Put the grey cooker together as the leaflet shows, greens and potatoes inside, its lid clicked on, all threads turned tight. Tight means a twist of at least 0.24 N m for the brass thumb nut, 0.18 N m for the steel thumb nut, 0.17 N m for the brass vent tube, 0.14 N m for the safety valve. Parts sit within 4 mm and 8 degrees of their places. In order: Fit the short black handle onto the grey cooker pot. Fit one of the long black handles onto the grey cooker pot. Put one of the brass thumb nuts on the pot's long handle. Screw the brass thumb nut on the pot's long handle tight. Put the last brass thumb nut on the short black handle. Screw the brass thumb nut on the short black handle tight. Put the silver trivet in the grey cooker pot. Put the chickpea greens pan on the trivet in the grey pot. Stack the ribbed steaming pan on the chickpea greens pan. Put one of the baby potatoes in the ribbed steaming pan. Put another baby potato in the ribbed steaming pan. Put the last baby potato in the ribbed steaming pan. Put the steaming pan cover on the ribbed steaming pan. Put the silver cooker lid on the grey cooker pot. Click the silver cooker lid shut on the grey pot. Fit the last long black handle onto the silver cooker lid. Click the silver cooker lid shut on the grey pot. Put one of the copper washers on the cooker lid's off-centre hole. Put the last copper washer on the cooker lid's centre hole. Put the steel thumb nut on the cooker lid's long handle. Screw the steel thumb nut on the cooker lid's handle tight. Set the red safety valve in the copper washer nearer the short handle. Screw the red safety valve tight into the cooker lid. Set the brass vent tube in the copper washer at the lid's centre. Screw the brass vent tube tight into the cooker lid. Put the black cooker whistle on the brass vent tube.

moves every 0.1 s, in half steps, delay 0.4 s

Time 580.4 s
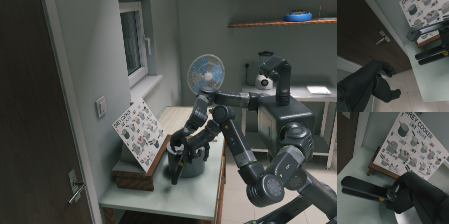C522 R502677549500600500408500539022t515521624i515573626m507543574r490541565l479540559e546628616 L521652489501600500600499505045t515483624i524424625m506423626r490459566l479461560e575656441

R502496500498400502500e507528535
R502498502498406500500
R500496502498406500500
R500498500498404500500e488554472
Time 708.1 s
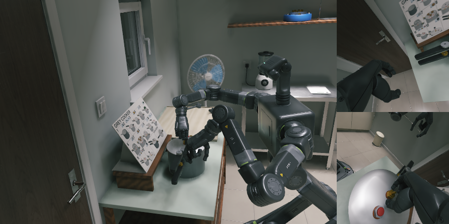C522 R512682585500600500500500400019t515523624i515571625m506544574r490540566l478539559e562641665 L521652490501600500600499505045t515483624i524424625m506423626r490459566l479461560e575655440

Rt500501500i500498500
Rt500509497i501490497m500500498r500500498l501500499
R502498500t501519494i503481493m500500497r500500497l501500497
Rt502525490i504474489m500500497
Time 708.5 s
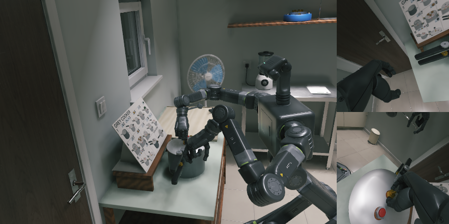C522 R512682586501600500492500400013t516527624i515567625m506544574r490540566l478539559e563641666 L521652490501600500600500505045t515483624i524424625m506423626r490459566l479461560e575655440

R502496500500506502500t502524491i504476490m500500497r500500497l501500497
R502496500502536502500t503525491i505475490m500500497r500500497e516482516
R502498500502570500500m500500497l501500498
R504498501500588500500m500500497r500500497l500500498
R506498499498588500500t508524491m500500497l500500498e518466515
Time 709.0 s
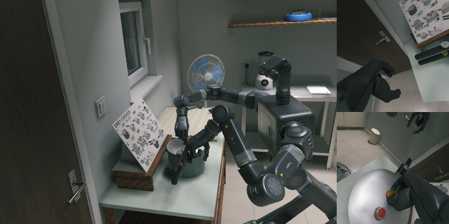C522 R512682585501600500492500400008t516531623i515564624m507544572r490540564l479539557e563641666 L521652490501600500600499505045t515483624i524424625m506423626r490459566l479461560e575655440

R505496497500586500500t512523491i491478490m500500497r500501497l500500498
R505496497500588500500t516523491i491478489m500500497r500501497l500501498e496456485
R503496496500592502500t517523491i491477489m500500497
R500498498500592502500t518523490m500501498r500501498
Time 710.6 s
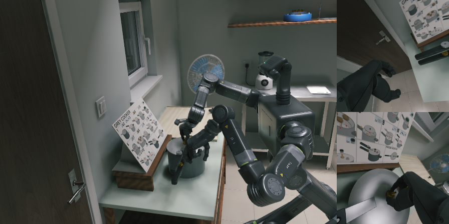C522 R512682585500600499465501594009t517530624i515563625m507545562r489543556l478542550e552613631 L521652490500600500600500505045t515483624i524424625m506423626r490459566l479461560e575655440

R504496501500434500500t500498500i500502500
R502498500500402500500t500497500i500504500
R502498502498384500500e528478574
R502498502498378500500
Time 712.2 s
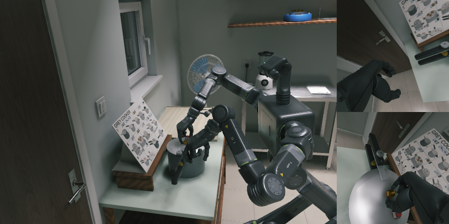C522 R512682585501600501415501447019t516523624i515571625m507543573r491540564l479539559e570614665 L521652490500600500600500505045t515483624i524424625m506423626r490459566l479461560e575655440

R502500502500404500500e458596470
R502498500498426500500
R502498498498464500500
hold
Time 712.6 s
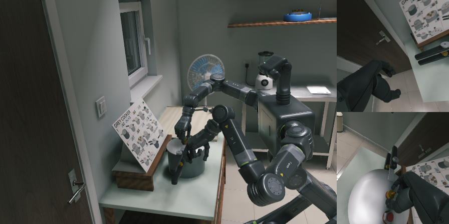C522 R512682585500600500453500412019t516523624i515571625m507544574r490540566l479539560e568629669 L521652490500600500600500505045t515483624i524424625m506423626r490459566l479461560e575655440

hold
hold
hold
hold
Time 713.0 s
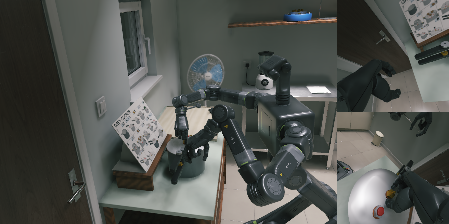C522 R512682585500600499500499400019t516523624i515571625m507544574r490540566l479539560e562641665 L521652490501600500600499505045t515483624i524424625m506423626r490459566l479461560e575655440

hold
hold
R504498503500510500500t500503500i500498500
R502500502500520500500t500504500i500497500
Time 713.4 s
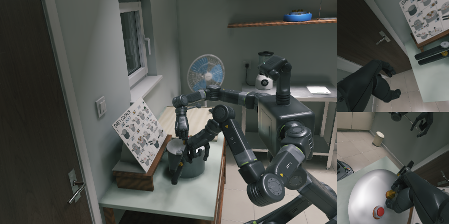C522 R512682585500600500500500400019t516523624i515571625m507544574r490540566l479539560e562641665 L521652490500600500600500505045t515483624i524424625m506423626r490459566l479461560e575655440

Ri500497500
R502498500500506502500t499503500i500497500
Rt499503500i500497500
Rt500503500i500497500
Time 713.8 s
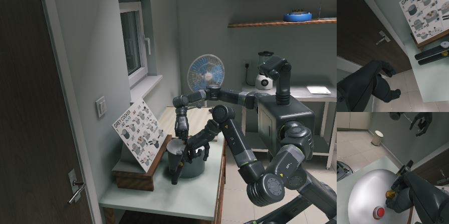C522 R512682585501600500496500400017t516524624i515570625m507544574r490540566l479539560e562641665 L521652490501600500600499505045t515483624i524424625m506423626r490459566l479461560e575655440

Rt500502500i500497500
Rt500504499i500495499
Rt501515496i502486496m500500497r500500497l500500498
Rt503524491i504477491l501500497
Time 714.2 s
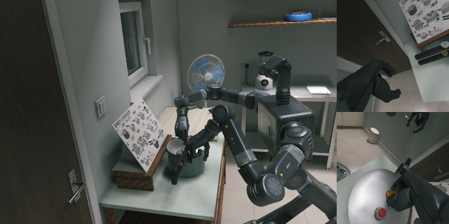C522 R512682586500600500491500400012t515529624i515567625m507544574r490540566l479539560e563641666 L521652490501600500600499505045t515483624i524424625m506423626r490459566l479461560e575655440

Rt503526490i504475490m500500497r500500497
R502498500500506500500t503526490i504475490m500500497r500500497l501501497
R502498500500536500500m500500497e514480514
R502498500502568500500t502525491m500500497r500500497l500500498
R502498500500584500500t503523492i503478492m500500497r500501497l500500498
R502498500500588500500t504521492i502479492m500500497l500500498
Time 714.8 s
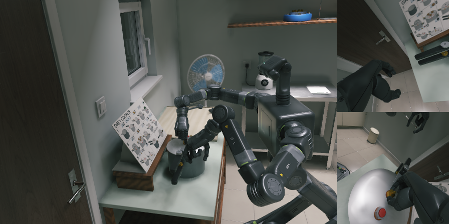C522 R512682586500600500491500400007t515532624i515564625m507544571r490540563l479539557e563641666 L521652490501600500600499505045t515483624i524424625m506423626r490459566l479461560e575655440

R502498500500588500500t505520493i501481493m500500497r500501497l500501498e508460501
R502498500500588500500t505519493m500500497l500501498e497456490
R500498500500588500500t505518494i500482494r500501498
R500498500500592500500m500501498l500501499
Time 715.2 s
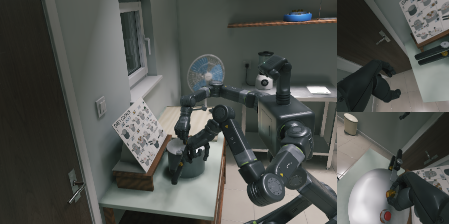C522 R512682585500600501454500411007t513532624i518564625m507544568r490540560l479540554e567636670 L521652490500600500600500505045t515483624i524424625m506423626r490459566l479461560e575655440

R500498500500602500500t504518494i502483494r500501499l500501499e459468442
R500498502500614500500t502517495i503484495r500501499
R500498502500622500500t501515495i502485495
R500498502502626500500i501486495e444484393
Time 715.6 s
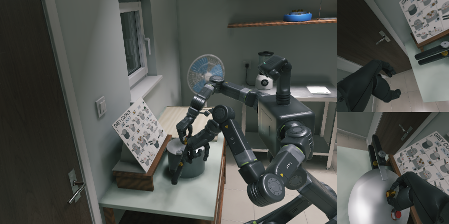C522 R512682585500600500411500455007t515531624i516564625m507544564r490541557l478541552e567629668 L521652490501600500600499505045t515483624i524424625m506423626r490459566l479461560e575656440

R502500502502626498500e455470387
R502500502502626498500i502487496e473442383
R501498504502626498500t502520494i502484495e490430384
R501498504502626500500t502522493i503482494e489464400
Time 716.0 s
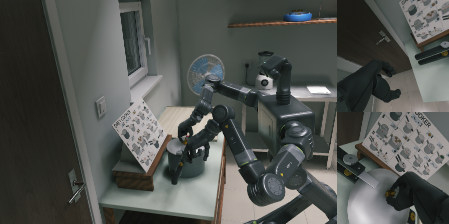C522 R512682585500600499405501530009t516530624i516563625m507545563r490542556l478542551e558624654 L521652490501600500600500505045t515483624i524424625m506423626r490459566l479461560e575655440

R501496504500598500500t501511497i501491497
R501498504500550500500t501500500i500500499
R504498503498504500500t501499500i500501500
R504496503498472500500t501499500i500502500
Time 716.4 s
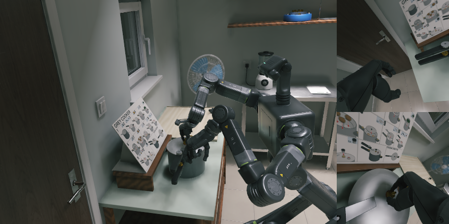C522 R512682585500600500463500593009t516530624i515563625m507545563r490543556l478542551e552614631 L521652490501600500600499505045t515483624i524424625m506423626r490459566l479461560e575655440

R502498500498438500500t501499499i500502500e520462517
R502500500500404498500t500498499i500503500
R504498501500384498500t500497499
R504498503498378500500t500497500
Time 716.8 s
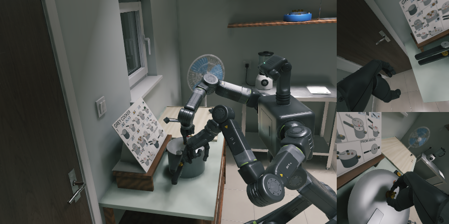C522 R511682586500600500504500600011t515528624i515564624m507545563r490543556l478542551e550614624 L521652490501600500600499505045t515483624i524424625m506423626r490459566l479461560e575655441

R502498502498378500500
R502498500498378500500i500501501m500499505r500498503l500499501e542512605
R504496499498380500500t500499501i500502501m500498507r500498506l501498505
R504498501498384502500i500502500m500498507r500499505l501499504e547530597
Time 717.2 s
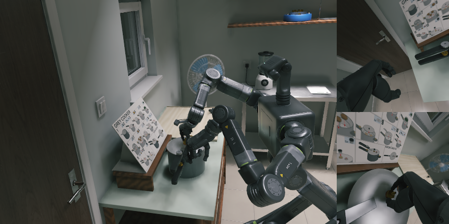C522 R512682585501600501447500585016t516525624i515567625m507545563r490543556l478542551e555608632 L521652490501600500600499505045t515483624i524424625m506423626r490459566l479461560e575655440

R502498500498394502500i500502500m499500506r500500503l501499506
R502498502496406499500t499500500m499500502r500500502
R502498502496416499500m500500502r500500502l500499503
R500496502496422499500m500500502r500500502
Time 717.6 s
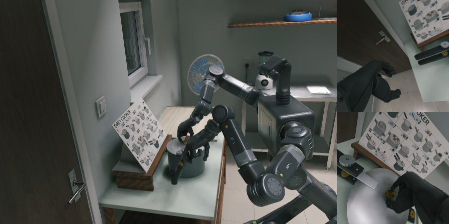C522 R512682585501600501401501514018t516523624i515569625m507543567r490541559l478541553e563610653 L521652490501600500600499505045t515483624i524424625m506423626r490459566l479461560e575656440

R500498500498424500500r500500502l500500501
R500496500498422500500r500500502e490570517
R502498500498420502500m500501501r500500502e481594509
R502500502500412500500e467602489
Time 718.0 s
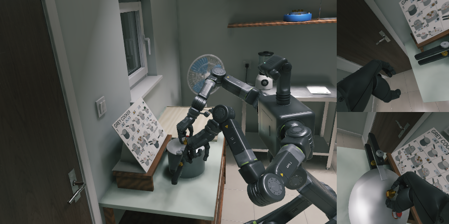C522 R512682585500600501415501448019t515523624i515571625m506543572r490541563l479539558e569617666 L521652490501600500600500505045t515483624i524424625m506423626r490459566l479461560e575655440

R501500504500406500500
R502496500498430500500
R504498499498468502500
hold
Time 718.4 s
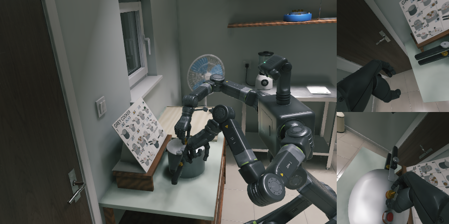C522 R512682585500600500455500411019t515523624i515571625m506543574r490541565l478539559e568630669 L521652490500600500600500505045t515483624i524424625m506423626r490459566l479461560e575655440

hold
R500498502
hold
hold
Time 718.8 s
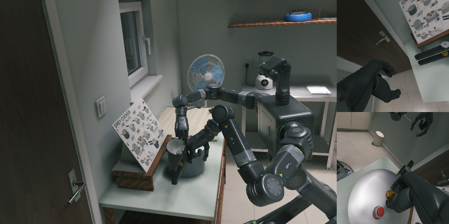C522 R512682585500600500500500400019t515523624i515571625m506543574r490541566l478539559e562640665 L521652490501600500600499505045t515483624i524424625m506423626r490459566l479461560e575656440

hold
hold
R504498501500502500500t500505500i500495500
R502500500500504500500
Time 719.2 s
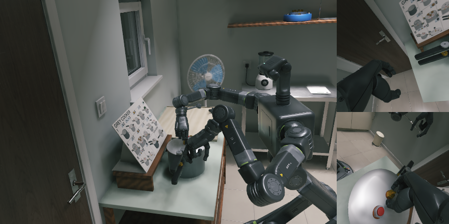C522 R512682586500600500500500400019t515523624i515571625m506543574r490541566l478539559e562640665 L521652490501600500600500505045t515483624i524424625m506423626r490459566l479461560e575656440

R502500502500504500500t500505500i500495500
Ri500497499
Rt501511497i501489497m500500498r500500499l501500499
R502498500t502520493i503479493m500500497r500500497l501500497
Rt503526490i505473489m500500497
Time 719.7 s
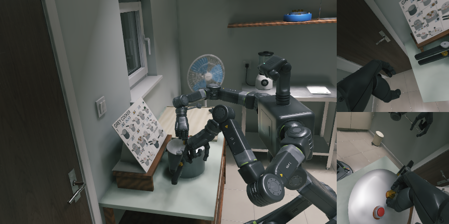C522 R512682585500600500499500400014t515526624i515568626m506543574r490541566l478539559e563640665 L521652490501600500600499505045t515483624i524424625m506423626r490459566l479461560e575656440

R502496500500506500500m500500497r500500497
R502498500502538500500m500500497r500500497l500500498
R502498500502574500500t502523491i504476491m500500497l500500498
R502498500500590500500t502522492i504478492m500500497r500500497l500501498e530464528
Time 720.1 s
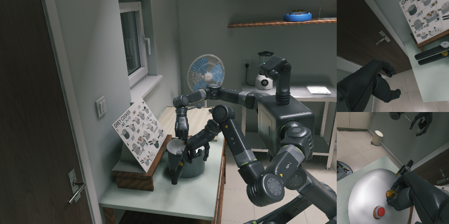C522 R512682586500600500498500400008t515531624i515564625m506544572r490541565l479539558e563640665 L521652490501600500600499505045t515483624i524424625m506423626r490459566l479461560e575656440

R502498502498590500500t502520493i504480493m500500497r500500497l500501498
R502498502500588500500t501517495i503481494m500500497l500501498
R502498500500586500500t502515495i502483494m500500497r500501498l500501498e499460490
R500498500500586500500t502514496i501484495l500501498
